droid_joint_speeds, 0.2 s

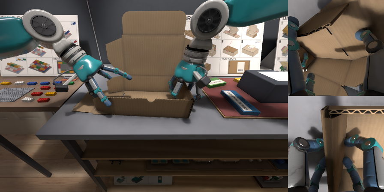R joints 78 41 -86 96 84 -69 29, 452 -126 27, 1 6 -100, 75 66 5, 39, tips 0 -26 122, 27 0 122, 0 26 121, -27 0 121. L joints 45 41 -45 96 83 -69 -34, 466 108 47, 2 -59 -80, -14 79 -59, 112, tips 0 51 126, 79 0 120, 0 -74 123, -74 0 122. Torso joints 431. Base. Head 0 36. Camera 163 0 240, 81 0 -58, 0 -100 0

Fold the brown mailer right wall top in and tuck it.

[0.00, 0.02, 0.00, 0.01, 0.00, 0.00, 0.00, 1.00, 0.000, 0.057, -0.035, -0.075, 0.000, -0.052, 0.000, -0.072, -0.049, 0.076, 0.000, -0.053, -0.01, 0.01, 0.00, 0.00, 0.01, 0.00, -0.01, 0.00, 0.000, 0.000, 0.000, 0.000, 0.000, 0.000, 0.000, 0.000, 0.000, 0.000, 0.000, 0.000, 0.000, 0.000, 0.000, 0.00, 0.00, 0.00]
